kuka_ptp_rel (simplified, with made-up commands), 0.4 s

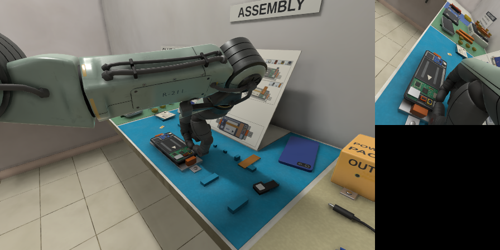R joints -2 15 77 37 -95 -94, 529 135 21, 1 0 -100, -14 99 0, 0, tips 22 45 125, 25 65 126, 8 53 84, -13 48 74. Torso joints 782. Camera 374 -263 301, 29 86 -43, 94 -34 -4

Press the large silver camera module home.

PTP_REL {A1 0.37, A2 -0.72, A3 4.69, A4 0.25, A5 -3.23, A6 1.97}
SET_middle({middle_x 0.1, middle_y 0.1, middle_z -3.9})
SET_ring({ring_x 0.0, ring_y 1.1, ring_z -3.3})
